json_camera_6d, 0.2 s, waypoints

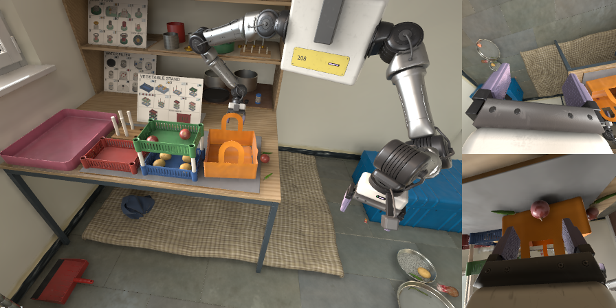R 26 -187 1327, -11 99 8, 99 12 -9, 76. L 345 150 584, -4 77 63, -85 -36 38, 94. Base. Camera 813, 4 -77 -63
{"right": {"position": [0.026, -0.187, 1.327], "rotation": [0.099, -0.071, 0.993, 0.989, 0.120, -0.090], "gripper": 0.076}, "left": {"position": [0.345, 0.150, 0.584], "rotation": [-0.522, 0.526, -0.672, -0.852, -0.356, 0.383], "gripper": 0.094}, "base": [0.000, 0.000, 0.000]}

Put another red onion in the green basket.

{"right": {"position": [0.025, -0.168, 1.328], "rotation": [0.097, -0.066, 0.993, 0.989, 0.121, -0.089], "gripper": 0.076}, "left": {"position": [0.345, 0.150, 0.584], "rotation": [-0.522, 0.526, -0.672, -0.852, -0.356, 0.384], "gripper": 0.094}, "base": [0.000, 0.000, 0.000]}
